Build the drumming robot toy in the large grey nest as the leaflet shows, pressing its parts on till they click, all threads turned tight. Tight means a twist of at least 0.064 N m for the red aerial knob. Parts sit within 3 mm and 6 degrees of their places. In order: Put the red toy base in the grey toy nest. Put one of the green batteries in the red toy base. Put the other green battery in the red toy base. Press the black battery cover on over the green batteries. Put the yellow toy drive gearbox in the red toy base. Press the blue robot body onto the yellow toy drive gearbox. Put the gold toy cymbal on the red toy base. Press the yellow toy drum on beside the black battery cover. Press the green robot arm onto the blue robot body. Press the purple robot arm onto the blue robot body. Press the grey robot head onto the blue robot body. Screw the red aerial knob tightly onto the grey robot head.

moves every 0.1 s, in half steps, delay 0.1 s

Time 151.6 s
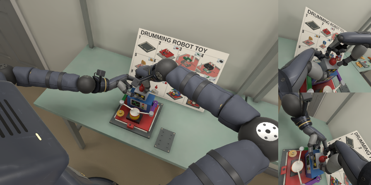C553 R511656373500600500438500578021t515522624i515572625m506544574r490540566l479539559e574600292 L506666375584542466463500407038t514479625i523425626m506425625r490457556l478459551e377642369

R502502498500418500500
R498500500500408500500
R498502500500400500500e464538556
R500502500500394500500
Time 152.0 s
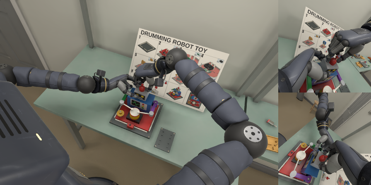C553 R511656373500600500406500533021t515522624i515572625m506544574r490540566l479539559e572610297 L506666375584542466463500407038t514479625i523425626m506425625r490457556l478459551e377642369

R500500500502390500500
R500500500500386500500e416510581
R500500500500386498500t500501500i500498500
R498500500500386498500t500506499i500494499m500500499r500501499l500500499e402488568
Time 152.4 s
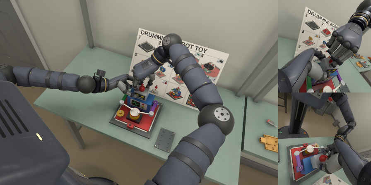C553 R511656373499600500416499446021t515522624i515572625m506544574r490540566l479539559e554614316 L506666375584542466463500407038t514479625i523425626m506425625r490457556l478459551e377642369

R498500500500392498500t500504500i500496500m500500501r500501500l500500501e407472554
R500500500501406496500t500504500i500496500m500500499l500499500e417440538
R502498500501416496500t500499501i500500501m500500501l500500501e424424521
R504496501501436496500t500503500i500496500e438436514 Lt502475493
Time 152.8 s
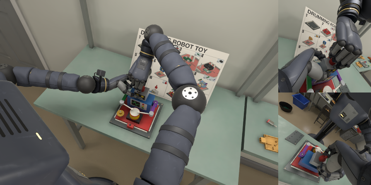C553 R510657373499600500465500406014t515526624i515567625m506544574r490541566l479539560e540608324 L506666375584542466463500407038t514479625i523425626m506425625r490457556l478459551e377642369

R504498501500468498500t500503500i500495500
Rt500505500i500494500
Rt500504500i500499499
Rt500502500i500495499
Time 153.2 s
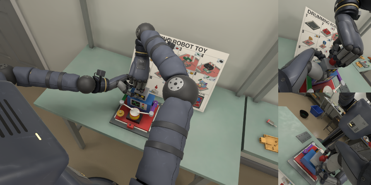C553 R511656373500600500486500401011t515528624i515565626m506544574r490541566l479539560e533600325 L506666375584542466463500407038t515479625i523425626m506425625r490457556l478459551e377642369

Rt501507498i501490497m500500498r500500498l500500498
Rt502512496i502484495m500500497r500500497l501500497
Rt502513496i503484495m500500497
Rt502513496i503484495m500500497r500500497l501501497
Rm500500497r500500497
Rm500500497l500500498
Rm500500497r500500497l500500498
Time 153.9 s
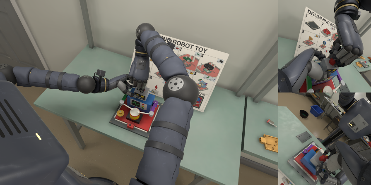C553 R511656373500600500486500401009t515530624i516564625m507544570r490541562l479540556e533600325 L506666375584542466463500407038t515479625i523425626m506425625r490457556l478459551e377642369

hold
R500500500500520500500m500500497r500500497l500501498
R500500500502562500500e538500485
R502500500502596500500m500500497r500501498l500501498
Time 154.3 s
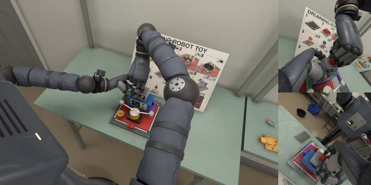C553 R511657373500600500475500403009t515530624i516564625m507544567r490541559l479540553e534601325 L506666375584542466463500407038t515479625i523425626m506425625r490457556l478459551e377642369

R502500500500610500500e590514457
R500500500500614502500m500501497r499501498l500501498
R502500500502614502500e606516430
R502500500502614502500
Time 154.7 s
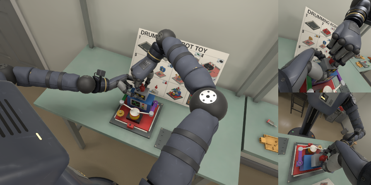C553 R511657373501600500413501450010t515530624i516564625m507544563r490542557l478541551e550602317 L506666375584542466463500407038t515479625i523425626m506425625r490457556l478459551e377642369

R502500500502614502500r500502499e580480418
R500500500500612500500
R500498500500610500500e540442426
R500498500502606502500e514422440
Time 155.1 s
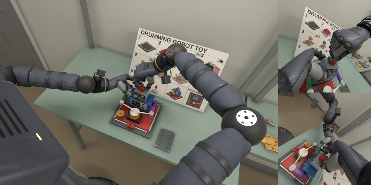C553 R511657373501600499405501530010t516529624i516564625m507545563r490543556l478542551e567599301 L506666375584542466463500407038t515479625i523425626m506425625r490457556l478459551e377642369

R500500500504596501500
R498500500502586500500e448382475
R498498500500572500500
R498498500500556502500
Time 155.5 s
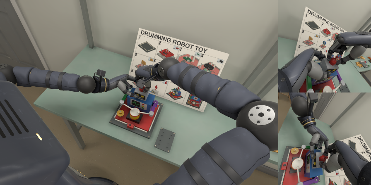C553 R511657373500600500444500583010t515529624i516563625m507545563r490543556l478542551e564579292 L506666375584542466463500407038t515479625i523425626m506425625r490457556l478459551e377642369

R500500500500546500500e414422503
R502498500500542500500e432448504
R500498500500542500500e456470503
R500500500500544500500e466480505
